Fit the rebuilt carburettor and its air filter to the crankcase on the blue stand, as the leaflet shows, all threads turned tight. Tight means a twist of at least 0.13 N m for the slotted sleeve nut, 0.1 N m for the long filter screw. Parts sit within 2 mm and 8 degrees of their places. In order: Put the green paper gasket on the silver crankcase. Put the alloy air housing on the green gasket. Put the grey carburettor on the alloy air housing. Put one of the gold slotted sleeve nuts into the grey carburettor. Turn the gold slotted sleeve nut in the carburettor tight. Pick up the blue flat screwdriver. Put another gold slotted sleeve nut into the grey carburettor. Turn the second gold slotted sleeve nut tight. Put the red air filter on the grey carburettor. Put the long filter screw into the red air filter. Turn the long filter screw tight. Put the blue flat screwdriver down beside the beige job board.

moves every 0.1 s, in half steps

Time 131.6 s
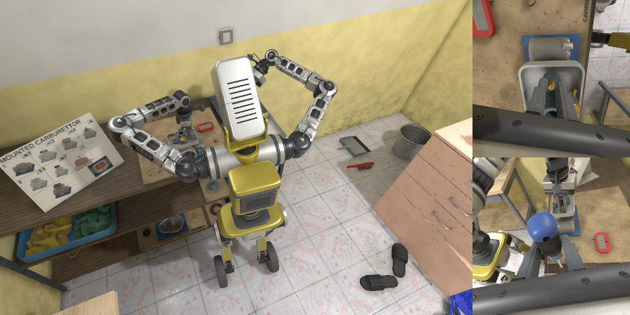C550 R502675501428555457449501586032e598663485 L440720479500600501511500401016e390661427

L500500500500382500500
L500500500500380500500e504484499
L499500498500380500500
L500500500500382500500e505484496
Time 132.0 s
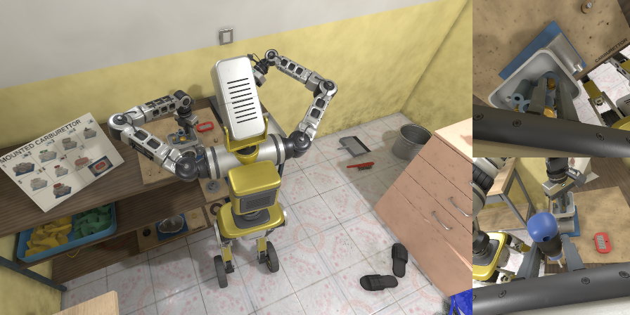C550 R502675501428555457449501586032e598663485 L440720479499600500590501457016e391657426

L500500500499382498500
L500500500499380498500e506484498
L500500500500380500500
L502500499501390502500
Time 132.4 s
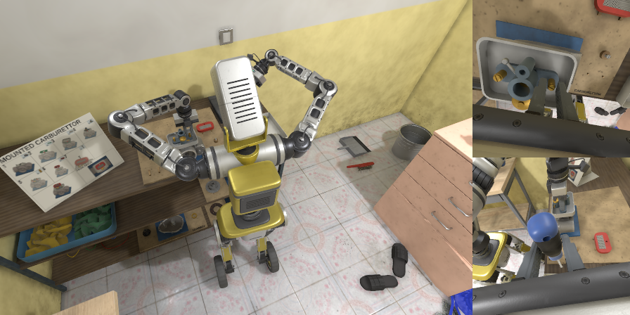C550 R502675501428555457449501586032e598663485 L440720479500600500590500543016e392654426

L500500500500432500500
L500500500502476499500
hold
L500500500500500500500
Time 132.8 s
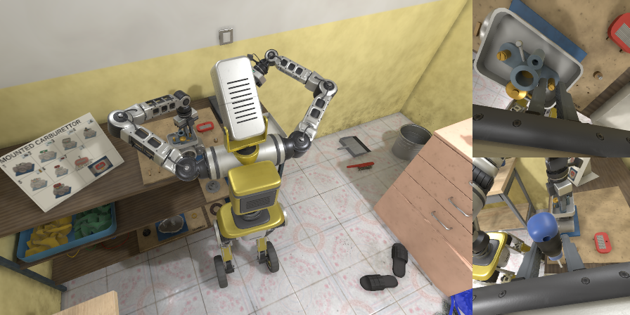C550 R502675501428555457449501586032e598663485 L440720479500600501573500568016e392653425

hold
L500500500500508500484e503494500
L500500500500550500500
L500500500500594500500
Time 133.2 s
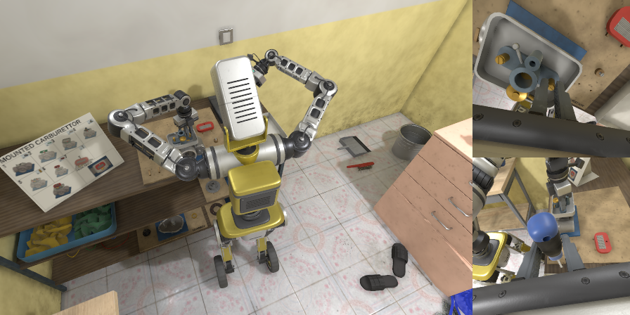C550 R502675501428555457449501586032e598663485 L440720479500600500583500556011e392653426

L500500500500614500500e493516501
L500500500500618500500
L500500500500620500500e496514501
L500500500500620500500
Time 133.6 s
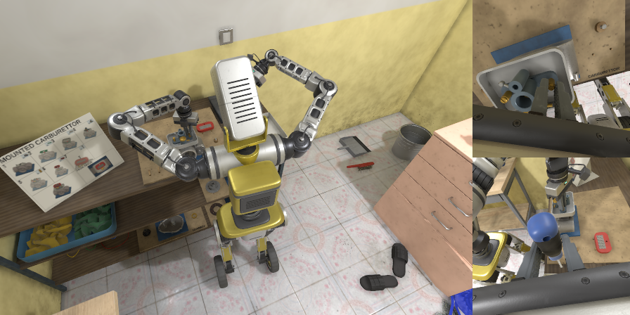C550 R502675502428555457449501586032e598663485 L440720479500600500599500484011e391657426

L500500500500618500500e496512501
L500500500500618500500
L500500500500620500500
L498500501500620500500e497510503
